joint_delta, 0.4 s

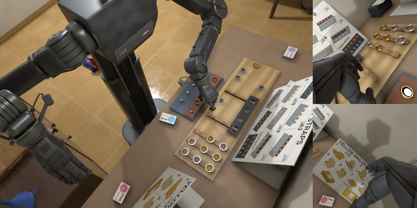R joints -66 67 95 135 88 -81 22, 330 -411 1195, 0 0 -100, 100 0 0, 81, tips 13 -10 103, 18 89 104, 3 90 105, -11 90 102, -24 88 86. L joints 27 43 -73 122 6 -69 67, 385 87 857, -2 -4 -100, -98 21 1, 27, tips 13 -12 91, 13 -67 91, 5 -37 62, -8 -34 55, -18 -33 49. Torso joints 819. Base. Camera 653 -321 1690, -46 28 -84, 72 67 -17

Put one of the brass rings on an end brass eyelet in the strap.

R501500501500502499500500 L641352452272663641266499t500499500i500500500m499500500r500500500l500500500 B500500500
